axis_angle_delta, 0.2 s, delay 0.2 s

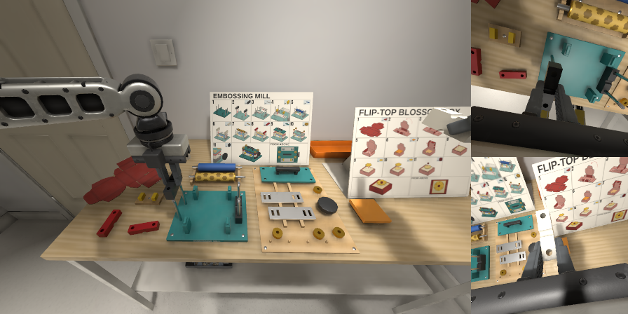R 368 -394 316, 63 0 -78, 0 -100 0, 20. L 411 161 148, 1 0 -100, -1 -100 0, 19. Base. Head 0 37. Camera 127 0 437, 80 0 -61, 0 -100 0

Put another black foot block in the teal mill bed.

right position: 0.0 0.0 0.0; gripper: 0.0
left position: 0.0 0.1 -0.9; rotation: 0.80 0.40 -0.45 0.1; gripper: 0.0
base: 0.0 0.0 0.0
head: -0.2 0.0
